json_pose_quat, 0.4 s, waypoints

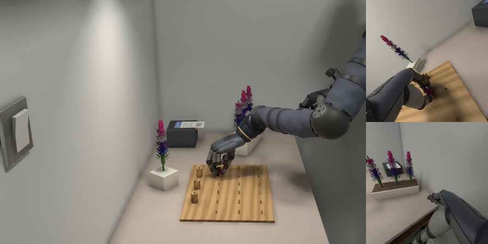R 335 -147 104, 34 37 -86, 78 -63 3, 96, tips 15 -12 123, 21 106 124, 4 106 125, -13 107 122, -28 104 102. L 560 238 29, 14 6 -99, -90 -40 -16, 7, tips 15 -36 124, 24 -58 125, 7 -58 125, -10 -40 63, -21 -39 57. Camera 115 1602 652, 36 -88 -30, -93 -37 -5
{"right": {"position": [0.335, -0.147, 0.104], "rotation": [0.099, -0.870, -0.418, -0.240], "gripper": 0.096, "thumb": [0.015, -0.012, 0.123], "index": [0.021, 0.106, 0.124], "middle": [0.004, 0.106, 0.125], "ring": [-0.013, 0.107, 0.122], "little": [-0.028, 0.104, 0.102]}, "left": {"position": [0.560, 0.238, 0.029], "rotation": [0.066, -0.836, 0.544, -0.043], "gripper": 0.007, "thumb": [0.015, -0.036, 0.124], "index": [0.024, -0.058, 0.125], "middle": [0.007, -0.058, 0.125], "ring": [-0.010, -0.040, 0.063], "little": [-0.021, -0.039, 0.057]}}

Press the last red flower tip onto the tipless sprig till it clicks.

{"right": {"rotation": [0.099, -0.871, -0.417, -0.241]}, "left": {"position": [0.560, 0.237, 0.031], "gripper": 0.000, "thumb": [0.016, -0.049, 0.119], "index": [0.023, -0.051, 0.123], "middle": [0.006, -0.051, 0.122], "ring": [-0.010, -0.040, 0.059], "little": [-0.021, -0.040, 0.054]}}
